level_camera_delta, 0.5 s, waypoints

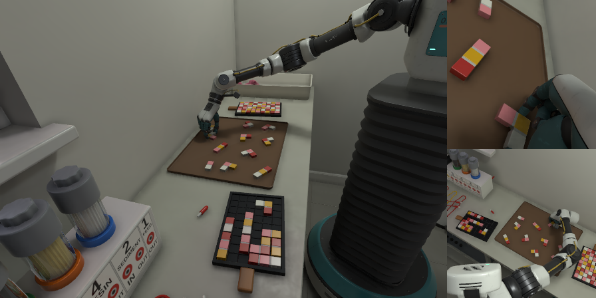R -90 506 936, -1 100 -1, -63 -2 -78, 28, tips 15 16 124, 15 75 125, 6 44 74, -10 40 66, -21 39 59. Base. Camera 526, -4 53 85, 100 7 0

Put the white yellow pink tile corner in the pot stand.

R499486500499501500484t501513499i501488498m500500495r500500495l501500495 B500500500
